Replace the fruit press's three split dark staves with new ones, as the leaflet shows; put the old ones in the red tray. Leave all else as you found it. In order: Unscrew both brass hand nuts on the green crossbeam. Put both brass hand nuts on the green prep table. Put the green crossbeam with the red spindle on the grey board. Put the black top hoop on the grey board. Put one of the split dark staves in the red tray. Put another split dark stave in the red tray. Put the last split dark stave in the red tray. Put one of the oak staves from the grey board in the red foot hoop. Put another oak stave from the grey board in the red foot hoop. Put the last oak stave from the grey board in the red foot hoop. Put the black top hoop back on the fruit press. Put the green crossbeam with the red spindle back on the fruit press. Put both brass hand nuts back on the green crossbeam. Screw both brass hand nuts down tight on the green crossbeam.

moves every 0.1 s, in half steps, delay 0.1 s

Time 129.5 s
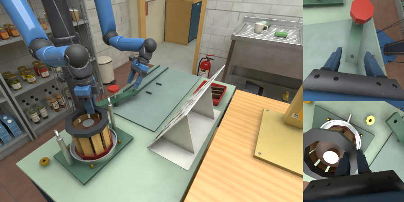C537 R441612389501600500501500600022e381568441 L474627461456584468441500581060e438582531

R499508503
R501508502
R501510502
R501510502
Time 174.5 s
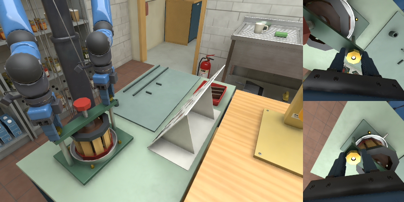C537 R424604350500600500467500594042e381552417 L458604396500600500506500600043e444558474

R500498500500442500500 L500498500500442500500
R498500501
hold
R500500500500500500482 L498500501500500500481
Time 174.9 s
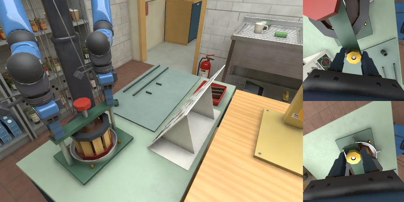C537 R425604350500600500429500570042e381553417 L458604396500600500461500592043e444557474

hold
hold
hold
hold
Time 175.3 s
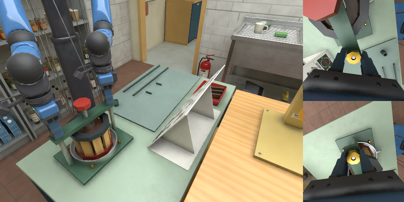C537 R425604350500600500429500570033e381552417 L458604396500600500461500592034e444557474

hold
R498498501500508500500 L500498500500508500500
R498498501500544500500 L500500500498544501500
R498498501500582500500 L500500500498582501500
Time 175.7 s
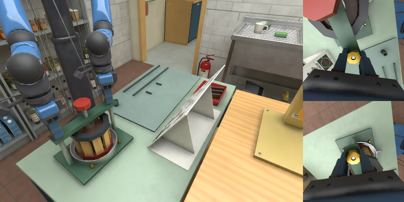C537 R425604350500600500430500572032e381552417 L458604396500600501463499593032e444557474

R498498501500598500500 L500500500500598500500
R498498501500600500500 L502500499500600500500
R498498501500600500500 L502500499498600501500
R498498501500602500500 L502500499498602501500
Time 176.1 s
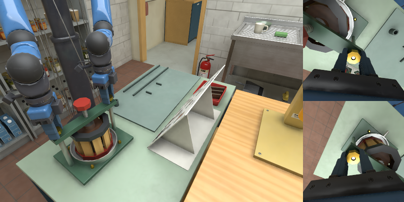C537 R425604350500600500492500600032e381552417 L458604396500600500531500595032e444558474

R499498503500602500500 L502500499500602500500
R499498503500600500500 L502500499500600500500
R499498503500600500500 L501500497498600501500
R498498501500602500500 L499500498498602501500
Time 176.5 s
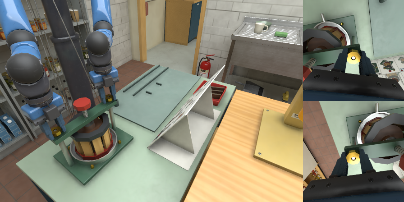C537 R425604350500600500564500577032e381552417 L458605396500600500589500546032e444558474

R499498503500602500500 L499500498500602500500
R499498503500602500500 L499500498500602500500
R499498503500600500500 L499500498500602500500
R499498503500600500500 L499500498500602500500
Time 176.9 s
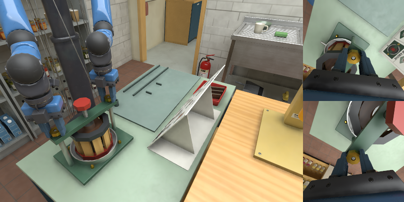C537 R425604350500600500600500509032e381552417 L458605396500600500596500471032e444558474

R499498503500602500500 L499500498500600500500
R499498503500602500500 L499500498500600500500
R499498503500600500500 L499500498500602500500
R499498503500600500500 L497500499500602500500
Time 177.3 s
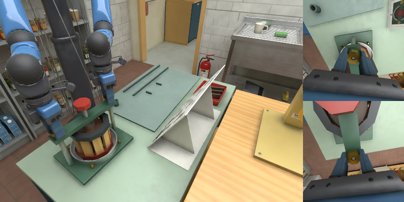C537 R424604350500600500577500437032e381552417 L458605396500600500548500412032e444558474

R499498503500600500500 L497500499500602500500
R499498503500602500500 L497500499500602500500
R499498503500602500500 L497500499500602500500
R501498502500600500500 L498500501500600500500
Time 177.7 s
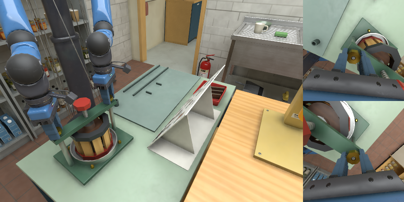C537 R424605350500600500511500401032e381553417 L458605396500600500472500404032e444558474

R500498500500600500500 L498500501500600500500
R498498501500594500500 L498500501500594500500
R498498501500558500500 L498500501500558500500
R498498501500520500500 L498498501500522500500
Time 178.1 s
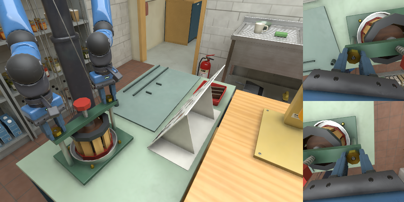C537 R424605350500600500440500420032e381553417 L458605396500600500414500449032e444558474

hold
hold
R500498500500506500538 L498498501500504500538
hold
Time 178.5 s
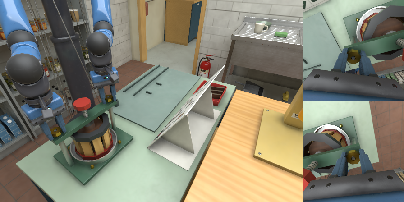C537 R424605350500600500435500424032e381553417 L458605396500600500410500455032e444558474

hold
hold
hold
hold
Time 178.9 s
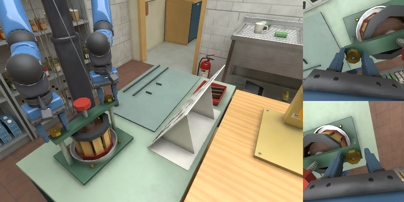C537 R424605350500600500433500425064e381552417 L458605396500600500410500456052e444558474

hold
R501500502
R499496503 L501496502
R495470503 L500472504
